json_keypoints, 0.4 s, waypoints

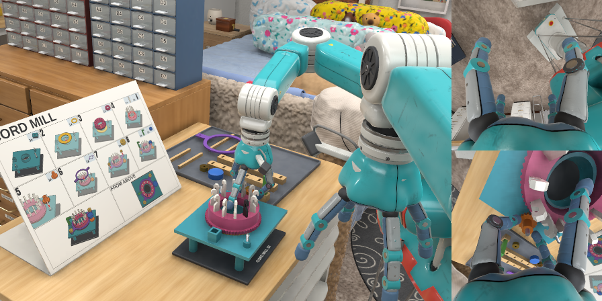R 353 -325 828, 0 0 -100, 78 -63 0, 28, tips 0 -21 123, 87 0 116, 0 21 123, -89 0 115. L 304 160 1045, 0 0 -100, 0 -100 0, 126, tips 0 73 123, 73 0 123, 0 -73 123, -73 0 123. Base. Camera 520 581 1380, -10 -89 -44, -99 9 5
{"right": {"points": [353.3, -324.7, 948.3, 334.0, -309.9, 828.3, 371.5, -340.3, 828.3], "thumb": [0.0, -20.9, 123.1], "index": [87.3, 0.0, 115.9], "middle": [0.0, 20.7, 122.5], "ring": [-88.6, 0.0, 114.7]}, "left": {"points": [303.7, 159.9, 1164.7, 303.6, 86.9, 1044.7, 303.6, 233.0, 1044.8], "thumb": [0.0, 72.7, 123.1], "index": [72.8, 0.0, 123.1], "middle": [0.0, -72.8, 123.1], "ring": [-72.8, 0.0, 123.1]}, "base": [0.0, 0.0, 0.000]}

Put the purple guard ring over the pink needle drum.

{"right": {"points": [353.4, -325.4, 972.8, 333.8, -310.3, 852.8, 372.1, -341.2, 852.8], "thumb": [0.0, -21.1, 123.0], "index": [93.3, 0.0, 110.9], "middle": [0.0, 21.3, 123.5], "ring": [-96.7, 0.0, 107.9]}, "base": [0.0, -0.2, 0.000]}
